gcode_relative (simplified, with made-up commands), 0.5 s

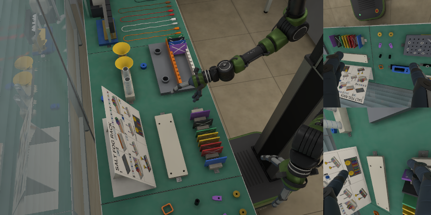R 451 -222 147, 53 -9 -84, -83 14 -54, 118, tips 0 -68 145, 12 67 147, -12 67 147. L 366 339 372, 11 -26 -96, 24 94 -23, 126, tips 0 75 145, 12 -74 147, -12 -74 147. Base. Camera 807 560 1299, -17 -54 -83, -95 30 0

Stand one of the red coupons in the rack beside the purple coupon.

T1 G91 G1 X-26.3 Y127.8 Z-5.9 A-2.1 B14.4 C-2.5 S117.4
T2 G91 G1 X0.3 Y-0.1 Z-0.1
